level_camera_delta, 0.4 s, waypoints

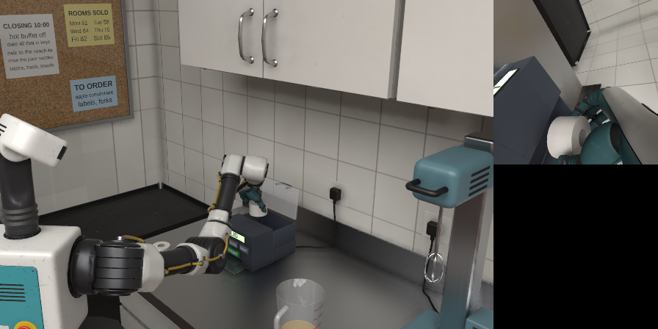R 29 664 1550, 40 87 29, -59 0 81, 51, tips 14 12 125, 21 79 126, 4 77 125, -12 74 122, -28 74 109. Camera 840, 0 32 95, 100 0 0

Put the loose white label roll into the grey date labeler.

R529503522501490499485t501519497i499489499m500494499r500498500l500500500
